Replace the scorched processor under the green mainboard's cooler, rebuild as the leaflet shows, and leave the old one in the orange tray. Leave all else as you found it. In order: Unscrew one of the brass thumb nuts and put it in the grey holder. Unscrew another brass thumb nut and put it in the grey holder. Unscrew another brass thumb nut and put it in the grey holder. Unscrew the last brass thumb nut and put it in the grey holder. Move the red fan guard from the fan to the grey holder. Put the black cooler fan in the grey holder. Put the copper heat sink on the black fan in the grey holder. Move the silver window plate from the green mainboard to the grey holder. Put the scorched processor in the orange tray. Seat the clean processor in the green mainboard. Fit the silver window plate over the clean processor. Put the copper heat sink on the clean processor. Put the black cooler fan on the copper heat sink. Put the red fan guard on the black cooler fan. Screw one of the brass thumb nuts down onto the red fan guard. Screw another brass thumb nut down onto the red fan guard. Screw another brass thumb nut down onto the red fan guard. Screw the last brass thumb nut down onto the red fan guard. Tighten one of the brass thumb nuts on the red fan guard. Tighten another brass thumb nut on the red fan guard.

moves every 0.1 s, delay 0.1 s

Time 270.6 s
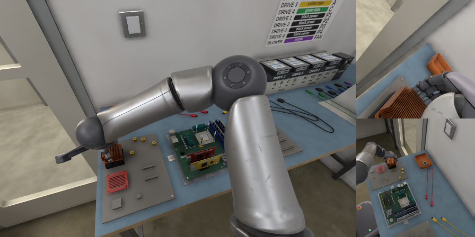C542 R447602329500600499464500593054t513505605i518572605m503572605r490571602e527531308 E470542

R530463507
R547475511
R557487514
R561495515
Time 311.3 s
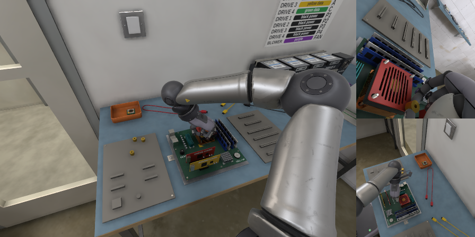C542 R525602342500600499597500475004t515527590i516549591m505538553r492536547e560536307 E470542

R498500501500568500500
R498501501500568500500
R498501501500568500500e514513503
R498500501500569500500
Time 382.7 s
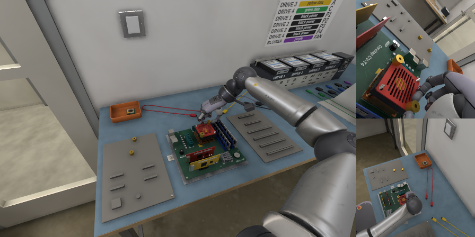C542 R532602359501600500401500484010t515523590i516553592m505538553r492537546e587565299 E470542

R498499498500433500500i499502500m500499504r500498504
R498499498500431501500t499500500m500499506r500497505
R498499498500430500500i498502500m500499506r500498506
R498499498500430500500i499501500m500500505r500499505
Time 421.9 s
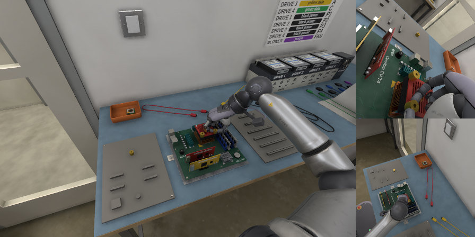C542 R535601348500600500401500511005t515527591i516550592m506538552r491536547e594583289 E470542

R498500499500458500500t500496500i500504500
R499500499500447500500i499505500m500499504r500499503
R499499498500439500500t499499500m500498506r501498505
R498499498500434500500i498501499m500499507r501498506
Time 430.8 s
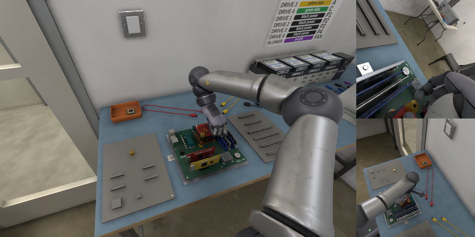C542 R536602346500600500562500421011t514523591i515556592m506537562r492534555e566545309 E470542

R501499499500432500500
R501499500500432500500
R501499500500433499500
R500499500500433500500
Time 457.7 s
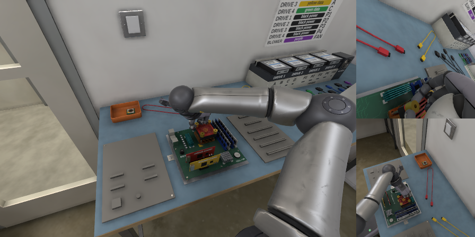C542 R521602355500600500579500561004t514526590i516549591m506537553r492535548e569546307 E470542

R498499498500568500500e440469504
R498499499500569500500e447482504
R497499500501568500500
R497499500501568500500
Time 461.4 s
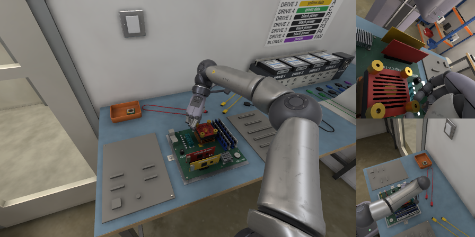C542 R519602355500600501463501407010t514523591i514555592m506536561r492534554e561552314 E470542

R501499498500432500500e471487504
R501499498500432500500e476476496
R501498498501432500500e478464489
R501498498500433499500e485461483
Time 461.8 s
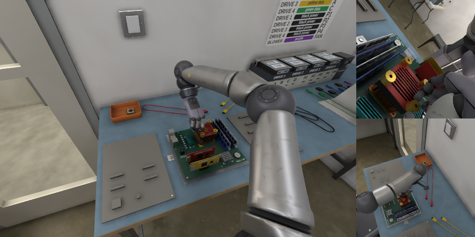C542 R520602354500600500544500410010t514523591i514556592m506536562r492534555e550547316 E470542

R502498499500433499500
R502499499500433499500
R502499500500432500500
R501499500500432500500
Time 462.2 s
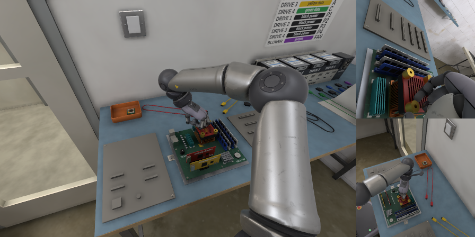C542 R521602354500600500596500472010t514523591i514556592m506536562r492534555e548536311 E470542

R500499500500432500500
R500499500500433500500
R500499500500433500500
R499499500500432500500e563540481
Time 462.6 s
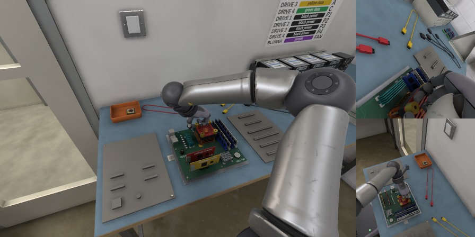C542 R521602355500600500585500553010t514523591i514556592m506536562r492534555e563535304 E470542

R497499500500432500500e566570485
R497499500500432500500e559592486
R499500501501434500500
R501500501501441500500
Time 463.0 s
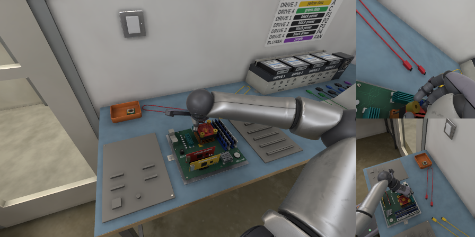C542 R520601355500600499516501599010t514523591i514556592m506536562r492534555e585556299 E470542

R500499501501449500500
R499499501501461499500
R499500501501473499500
R500500500500485500500
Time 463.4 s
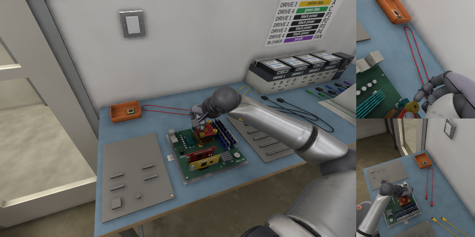C542 R520601356500600500453500588010t514523591i514556592m506536562r492534555e592574294 E470542

hold
hold
hold
hold
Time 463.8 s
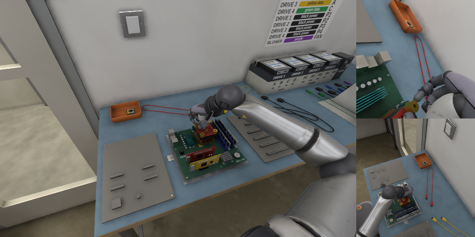C542 R520602356500600500442500581010t514523591i514556592m506536562r492534555e592576293 E470542

R499500499t501505500i501495500
R499501499
Ri501495500
R499500500500501499500t500498500i501495500
R499500500t500499499i500498499
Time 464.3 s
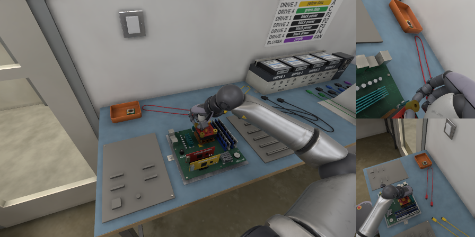C542 R520602356500600500442500581004t515527591i515551592m506536562r492534555e592576293 E470542

R499500500500502500500t500503498i500495497m500500499r500500499
R500500499500509500500t501506497i501495496m500500497r500500497
R500499499500518500500t501503499i501498499
R500499499500531500500t501504499i501496499m500500497
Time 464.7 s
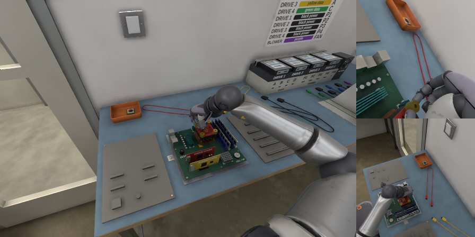C542 R520602356500600500447500585004t515526590i515549591m506537560r492534553e592575293 E470542

R500499498501542500500m500500497r500500498e492477510
R500499498501553500500r500500498
R499500498500561500500t500505498i500494497m500500497r500500498
R499499498500566500500t501506498i501493497r500500498
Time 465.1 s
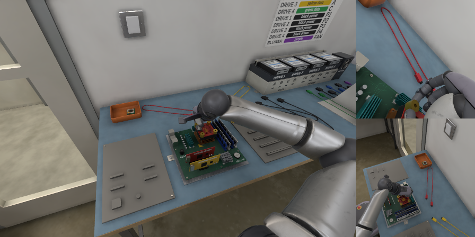C542 R521602355500600499498501600004t515527590i516550592m506537557r492534551e590568296 E470542

R499499498501568500500t501507497i501493496m500500498r500501498
R499499498501568499500t501508497i502492496m500501498
R498500498501568500500t501509496i502491495r500501499e444465522
R498500498500568500500r499501499e441464515
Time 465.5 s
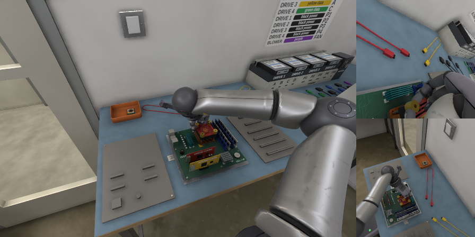C542 R521602355500600499572500569004t515527590i516549592m506537554r492535549e574549305 E470542

R498500498500568500500m500500499e438462508
R498500499500568499500r500501499e440469504
R498499500501568500500e447482504
R498499500501568500500
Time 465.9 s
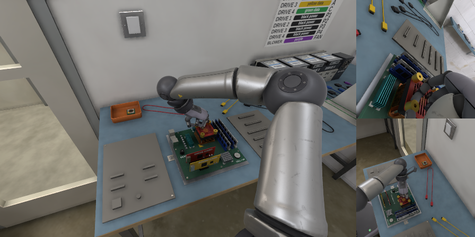C542 R521602354501600499600499492004t514527590i517549592m506537553r491536547e553536310 E470542

R498499501501568500500
R498499501501568500500
R498500501501567500500
R499500501501567501500
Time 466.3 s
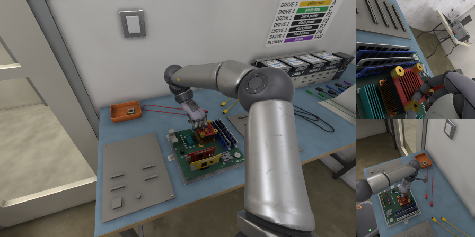C542 R520602354501600500561499421004t514527590i517549592m506537553r492536547e543538313 E470542

R499500501500568501500
R500500501500568501500e539515499
R500500501500568501500e555521495
R501500501501568501500t503509496e566526488
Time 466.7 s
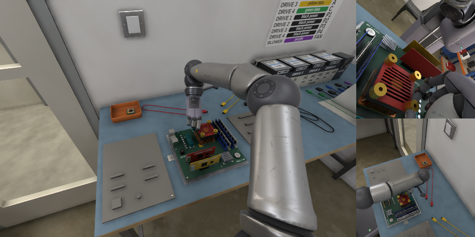C542 R519602355501600500483500401004t514527590i517549592m506537553r492536547e549542314 E470542

R501499501501569501500
R502499501501569501500
R502499500500567501500e560523467
R501499500500561501500e554533469
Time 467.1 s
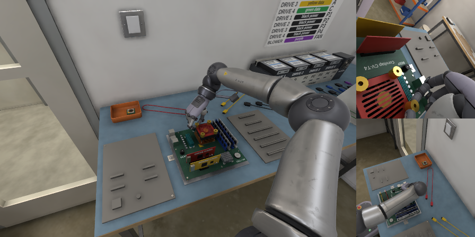C542 R520602355502600500415502447004t515527590i517549592m506537553r492536547e570549308 E470542

R501498499501552502500e544542475
R500497499501539502500
R500496499501527502500e519531488
R499496498501515501500e510518493
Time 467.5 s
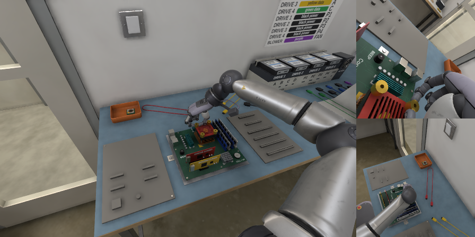C542 R520602356501600499400501504004t515527590i517549592m506537553r492536547e586560299 E470542

Re505512497
R499496498
hold
hold
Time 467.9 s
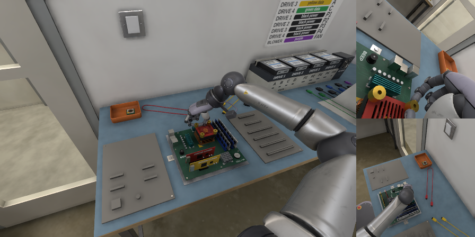C542 R520602355501600499401501513004t515527590i517549592m506537553r492536547e588565297 E470542

R499497498t502507497i500492495
R499498498501498500500t501502499i500497499
R499498498501491500500t500499500i500501500
R499498498501482500500t500498500i501502500
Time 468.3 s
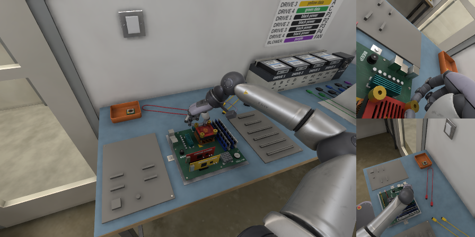C542 R519602355501600499401501512004t515526590i516549592m506537553r492536547e588565298 E470542

R499499499501469501500t500497500i500504500
R499499499501458501500t500496501i500504500
R499499500501447500500t500498500i500505500m500500502r500499502
R498499499500439500500i499503500m500500505r500499504
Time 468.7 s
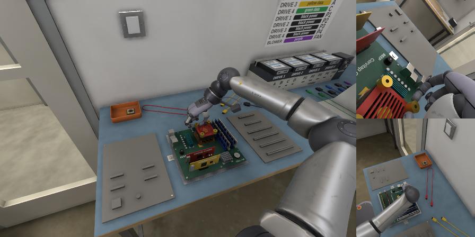C542 R520602355501600500404501472010t514522591i517554592m506537553r492536547e583559302 E470542

R498499498500434500500i498502499m500498506r500499504
R498500498499432501500t500501500m500499506r500499505
R498499497500432500500i499500500m500500505r500499504
R499499497500432500500r500499503
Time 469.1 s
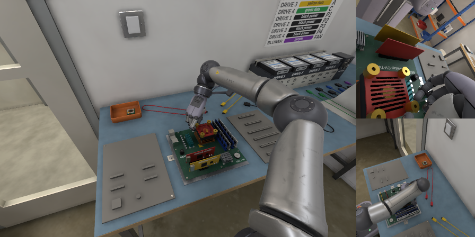C542 R520602355500600500453500412011t514523591i515556591m506536560r492534553e566553312 E470542

R500499497500432500500r500500502
R501499498500432499500e470486504
R501499499500432499500e474475496
R500499499500432499500e477465489
